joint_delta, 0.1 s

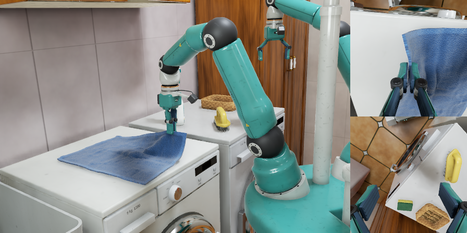R joints -33 35 44 -18 111 40, 475 -59 299, 0 0 -100, 21 98 0, 96. L joints 24 -1 111 -23 64 25, 337 417 100, -2 3 -100, -65 76 4, 3. Torso joints 449. Camera -825 674 469, 94 -22 -26, -24 -97 -5

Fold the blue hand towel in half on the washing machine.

L576463463542540389497
